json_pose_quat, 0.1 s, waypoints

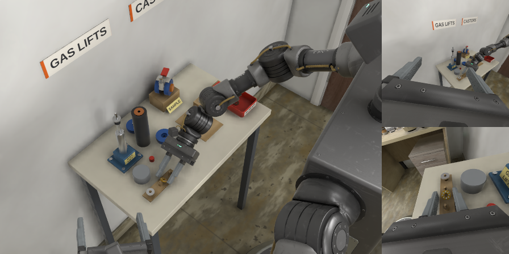R 537 84 25, 3 88 -47, 100 -3 0, 35. L 426 400 368, 75 -64 -20, -67 -70 -26, 110. Camera 64 642 1179, 35 -52 -78, -84 -55 -1
{"right": {"position": [0.537, 0.084, 0.025], "rotation": [0.359, -0.616, -0.596, -0.369], "gripper": 0.035}, "left": {"position": [0.426, 0.400, 0.368], "rotation": [0.138, 0.684, -0.362, 0.618], "gripper": 0.110}}

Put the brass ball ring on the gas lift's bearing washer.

{"right": {"position": [0.538, 0.084, 0.025], "rotation": [0.357, -0.617, -0.595, -0.370], "gripper": 0.003}}
